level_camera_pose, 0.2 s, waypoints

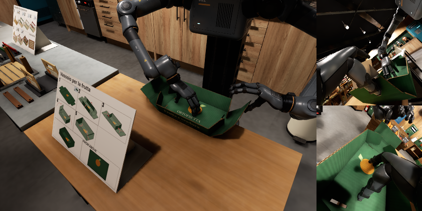R 94 624 703, 1 100 -2, 77 -2 -63, 96, tips 17 -12 122, 29 105 124, 6 106 124, -18 106 121. L 282 502 586, -79 55 27, 51 84 -19, 96, tips 17 14 121, 29 -102 125, 6 -106 124, -18 -107 121. Base. Camera 642, -4 66 75, 100 7 0
R523656426501600498577498437096t500500500i500500500m500500500r500500500 L571625397421555527551584481096t500500500i500500500m500500500r500500500 B500500500

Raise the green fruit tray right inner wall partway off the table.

R523659426499600502577502437096m500495502r500499500 L562623403427557538550582473096t499497501i500496498
